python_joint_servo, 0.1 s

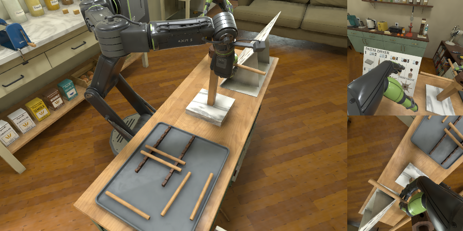R joints 97 50 -94 73 117 -77 127, 579 -232 1072, 23 87 -43, -15 -41 -90, 7, tips 15 30 124, 24 53 126, 6 53 125, -10 42 57, -22 42 52. L joints -44 141 53 130 54 -46 143, 465 54 1141, 21 -62 -76, -95 -31 -1, 96, tips 15 12 123, 21 -106 124, 4 -106 125, -13 -107 122, -28 -104 102. Torso joints 457. Base. Camera 589 -935 1486, -24 67 -70, 95 30 -3
right.servo_j([1.693, 0.878, -1.646, 1.283, 2.039, -1.343, 2.218])
right.gripper.move(0.007)
right.move_thumb(0.015, 0.030, 0.124)
right.move_index(0.024, 0.053, 0.126)
right.move_middle(0.006, 0.053, 0.125)
right.move_ring(-0.010, 0.042, 0.057)
right.move_little(-0.022, 0.042, 0.052)
left.servo_j([-0.769, 2.454, 0.919, 2.274, 0.944, -0.798, 2.493])
left.gripper.move(0.096)
left.move_thumb(0.015, 0.012, 0.123)
left.move_index(0.021, -0.106, 0.124)
left.move_middle(0.004, -0.106, 0.125)
left.move_ring(-0.013, -0.107, 0.122)
left.move_little(-0.028, -0.104, 0.102)
torso.move(0.457)
base.move(0.000, 0.000, 0.000)

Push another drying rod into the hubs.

right.servo_j([1.693, 0.886, -1.646, 1.299, 2.037, -1.340, 2.226])
right.gripper.move(0.000)
right.move_thumb(0.015, 0.038, 0.122)
right.move_index(0.023, 0.049, 0.124)
right.move_middle(0.006, 0.049, 0.123)
right.move_ring(-0.010, 0.043, 0.057)
